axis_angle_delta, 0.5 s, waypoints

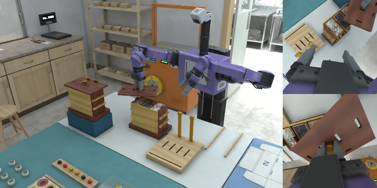R 541 -151 266, 0 0 -100, 12 -99 0, 27. L 437 144 312, 41 -38 -83, -68 -74 0, 94. Base. Camera 1580 1065 1009, -59 -68 -44, -74 67 -3

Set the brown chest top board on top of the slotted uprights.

right position: 0.8 9.8 -1.6; rotation: 0.00 -0.01 -1.00 23.1; gripper: 0.0
left position: 0.0 0.0 0.0; gripper: 9.4
base: 0.0 0.0 0.0
